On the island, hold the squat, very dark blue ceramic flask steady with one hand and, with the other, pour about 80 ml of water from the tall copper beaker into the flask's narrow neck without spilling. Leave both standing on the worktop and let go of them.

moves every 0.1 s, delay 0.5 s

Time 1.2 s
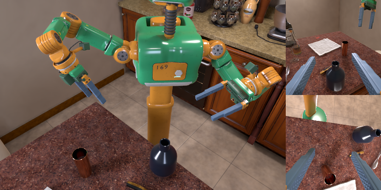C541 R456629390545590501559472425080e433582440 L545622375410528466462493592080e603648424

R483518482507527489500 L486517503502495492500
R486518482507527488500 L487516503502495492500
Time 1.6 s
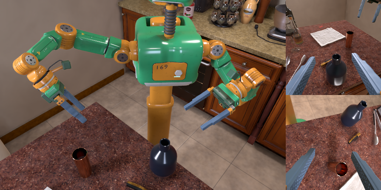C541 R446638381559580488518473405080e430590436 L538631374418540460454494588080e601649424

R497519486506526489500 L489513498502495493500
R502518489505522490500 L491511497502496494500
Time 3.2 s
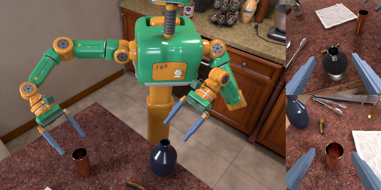C541 R439656367561563452438500421080e426603439 L526644373436560452440500580080e592648415

R504511499500501500500 L497506498
R506521497500502500500 L493511495
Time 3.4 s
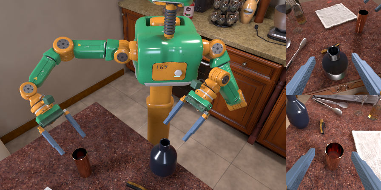C541 R439656367561563452438500421080e426603439 L526644373436560452440500580080e593648416

R508529494500503500500 L490516493
R509533492500505500500 L488518492
R510533491500505501500 L488518492500500500472
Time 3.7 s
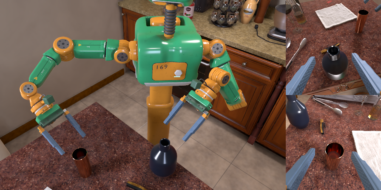C541 R439657367561563452438500421080e426604439 L526644373436560452440500580080e592648416

R511532490500504501500 L490515493
R512528490499503500482 L492511494
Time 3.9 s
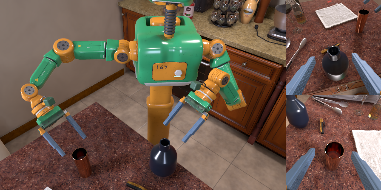C541 R440660366561563451438500422080e426607439 L524646372436560452440500580080e591649416

R510520493 L494508496
R507513496 L496506498
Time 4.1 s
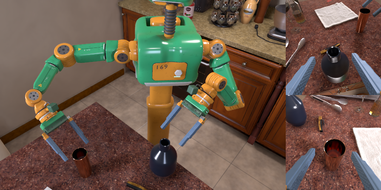C541 R442668365560562450436500424080e426615439 L522650369436560452440500580080e590651417

R504507498 L498504499
R503503499
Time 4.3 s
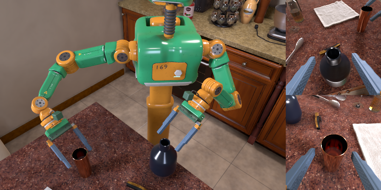C541 R444675362558563448433500426080e428623438 L519654367436560452440500580063e588652418

L500500501
hold
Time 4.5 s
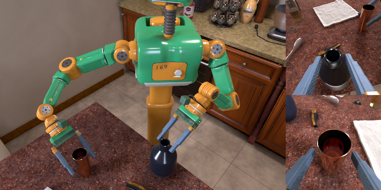C541 R447681360557562447432500427068e429627437 L517656366436560452440500580052e587653418

hold
R501499502500500500460 L501500501500500500460
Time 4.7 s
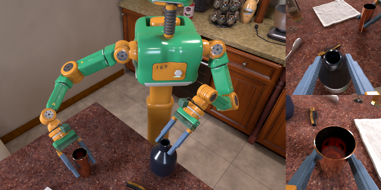C541 R448684359557562447432500427062e430629436 L516657365436560452440500580052e586653418

R501499502500500500460 L501500501500500500460
R501500501500500501460 L501499501499500500460
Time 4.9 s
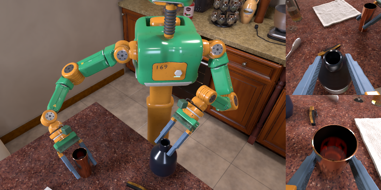C541 R448684358557562447432500427062e430629436 L516658365436560452440500580052e586653418

R501500501500500500490 L501500501499500500490
R501499501500500500490 L501500501500500500490
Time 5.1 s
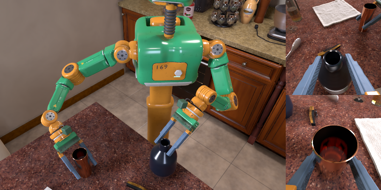C541 R448684358557562447432500427062e430629436 L515658365436560452440500580052e586653418

R501499501500500500490 L501501501501500500490
L502501501501500500490
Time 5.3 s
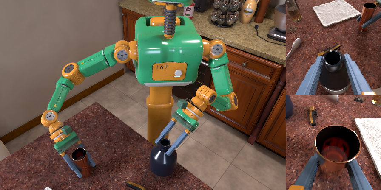C541 R448684359557562447432500427048e430629436 L515658365436560452440500580040e586653418

L502501501500500500490
hold
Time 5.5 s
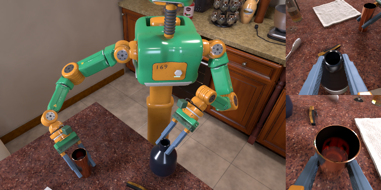C541 R448684359557562447432500427048e430629436 L515657365436560451440500580038e586653418

hold
hold
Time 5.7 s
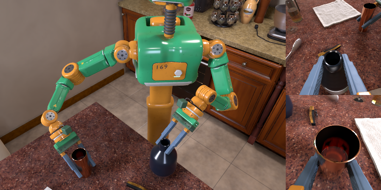C541 R448684359557563447432500427049e430629436 L515657365436560451440500580037e586653418

hold
hold
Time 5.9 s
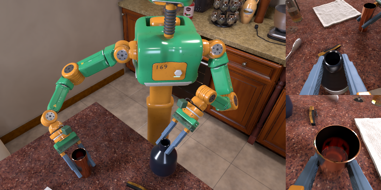C541 R448684359557562447432500427049e430629436 L516657365436560451440500580037e586653418

R502499503
hold
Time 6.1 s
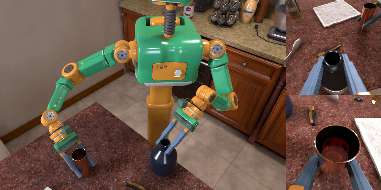C541 R448684359557562447432500427049e430629436 L516657365436560451440500580037e586653418

hold
R502498501
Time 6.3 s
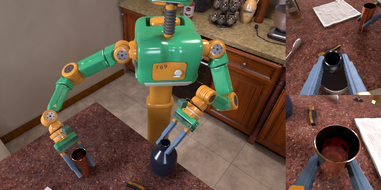C541 R448684359557562447432500427049e430629436 L516657365436560451440500580037e586653418

hold
hold
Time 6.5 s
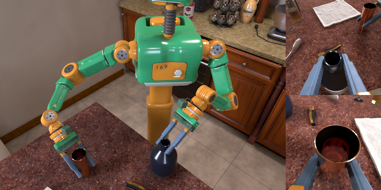C541 R448684359557562447432500427049e430629436 L516657365436560451440500580037e586653418

R501495501
R501490502
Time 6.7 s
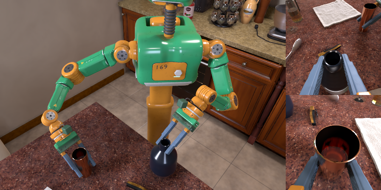C541 R448684359557562447432500427049e430629436 L516657365436560451440500580037e586653418

R501484502
R501480502
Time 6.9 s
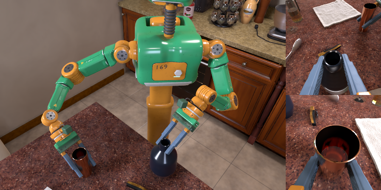C541 R448684359557562447432500427049e430629436 L516657365436560451440500580037e586653418

R501481502
R502487502
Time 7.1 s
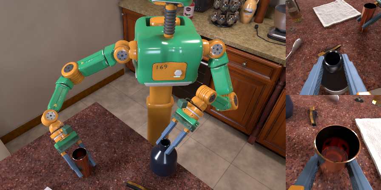C541 R448683359557562447432500427049e430628436 L516657365436560451440500580037e586653418

hold
R501498501
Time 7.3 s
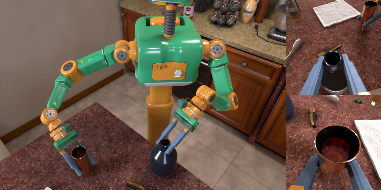C541 R448680359557563447432500427049e429626437 L516657365436560451440500580037e586653418

R501498501
hold
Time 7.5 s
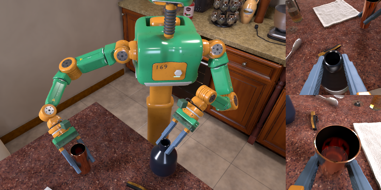C541 R448676359557563447432500427049e428623438 L516657365436560451440500580037e586653418

R502498502
R506495501500498500500
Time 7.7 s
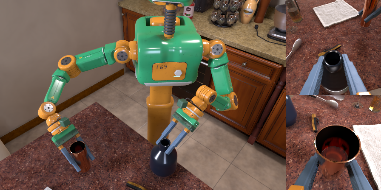C541 R448675359557562447432500427049e427622438 L516657365436560451440500580037e586653418

R512490500500496500500
R525485499500492501500
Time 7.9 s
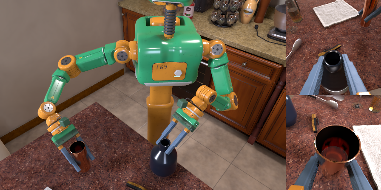C541 R448675359557562446432500427049e427622438 L516657365436560451440500580037e586653418

R537482498499488501500
R541482496494486501500
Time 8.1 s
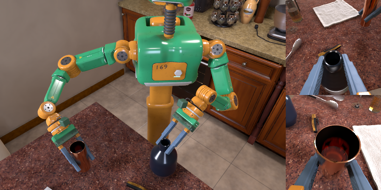C541 R448674359557562447432500427049e427622438 L516657365436560451440500580037e586653418

R540484495490486501500
R538486495488487502500
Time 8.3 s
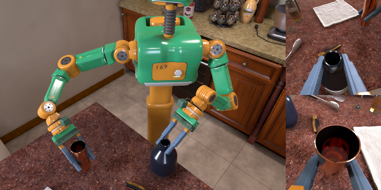C541 R451673358559562448434500425049e427621438 L516657365436560451440500580037e586653418

R536487496487488502500
R535488496487489503500
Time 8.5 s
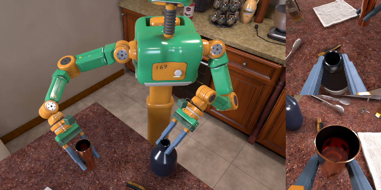C541 R458669358562563453441499420049e428622435 L516657365436560451440500580037e586653418

R534489496487490504500
R532489496487490504500
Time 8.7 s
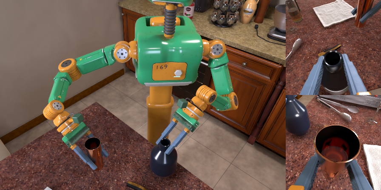C541 R467666356566561456450493414049e429625433 L516657365436560451440500580037e586653418

R531490496487490504500
R531491496486490505500
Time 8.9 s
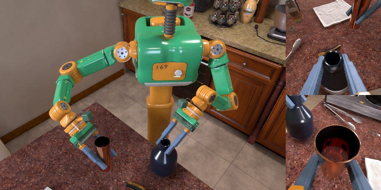C541 R475663354569558457458483411049e430626432 L516657365436560451440500580037e586653418

R531492496486491505500
R530492496486492506500
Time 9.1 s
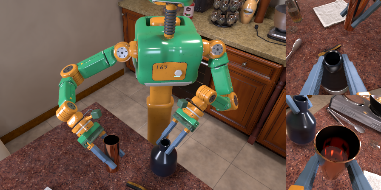C541 R482661353570556457466473410049e431628429 L516657365436560451440500580037e586653418

R529493496486492506500
R529494496487492507500
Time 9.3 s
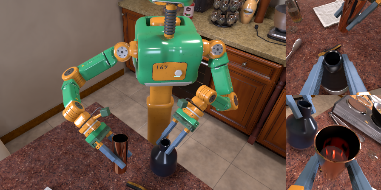C541 R489659352572555457474464411049e433630427 L516657365436560451440500580037e586653418

R529494496487493507500
R528495496487494507500
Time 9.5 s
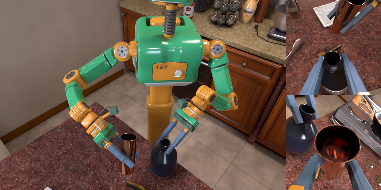C541 R496657350573553456482454413049e435632424 L516657365436560451440500580037e586653418

R526497496488494506500
R523497496489495505500
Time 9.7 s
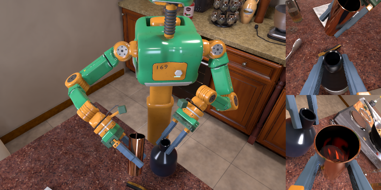C541 R502656349573552455490444418049e437633421 L516657365436560451440500580037e586653418

R520498497492497503500
R515500499495499502500
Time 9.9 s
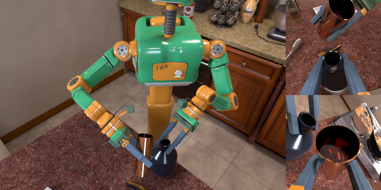C541 R508655348572552454498436423049e440634418 L516657365436559451440500580037e586653418

R509500500496500501500
R505499501
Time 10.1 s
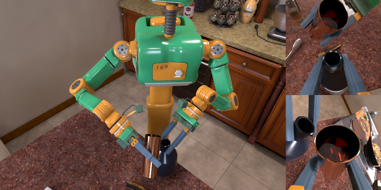C541 R514654347572552453504429429049e443635415 L516657365436559451440500580037e586653418

hold
hold
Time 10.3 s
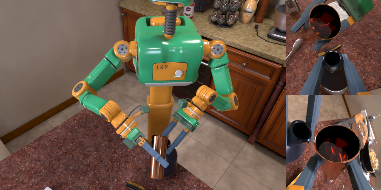C541 R518654345571551452508425434049e445636413 L516657365436559451440500580037e586653418

R500500501
hold
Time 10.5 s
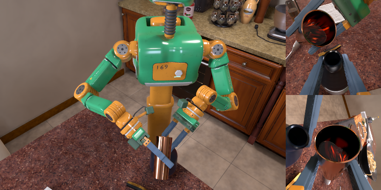C541 R521654345571550450509423436049e446637413 L516657365436559451440500580037e586653418

hold
hold
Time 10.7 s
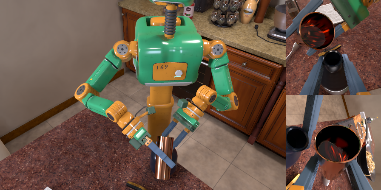C541 R521654345571550450509423437049e447637413 L516657365436559451440500580037e586653418

hold
hold
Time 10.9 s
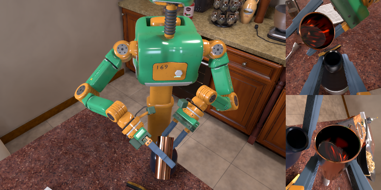C541 R521654345571550450509423437049e447637413 L516657365436559451440500580037e586653418

hold
hold
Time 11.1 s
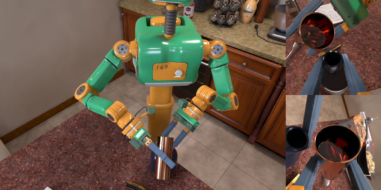C541 R521654345571550450509423437049e446637413 L516657365436559451440500580037e586653418

R500500500498500500500
R500501499496500500500
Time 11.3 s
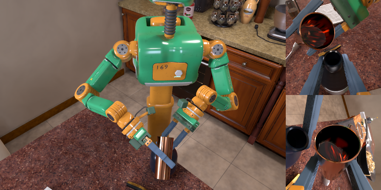C541 R521654345571550450509423437049e446637413 L516657365436559451440500580037e586653418

R501503499493500501500
R501503498491500502500
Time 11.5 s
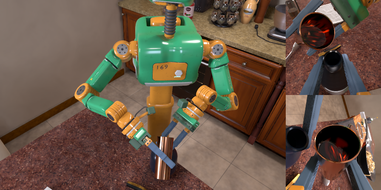C541 R521654345571550450509423437049e446637413 L516657365436559451440500580037e586653418

R501502498489500501500
R500500498488500501500
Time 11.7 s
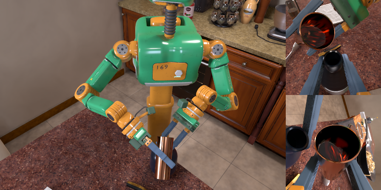C541 R521654345571549449509422438049e446637413 L516657365436559451440500580037e586653418

R500498499489501502500
R500496500490501502500
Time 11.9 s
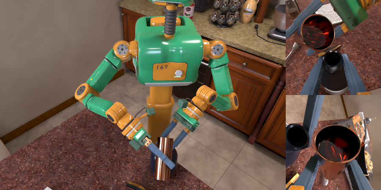C541 R521655344571547447510419441049e446638414 L516657365436559451440500580037e586653418

R501496501491500501500
R501496501492500501500
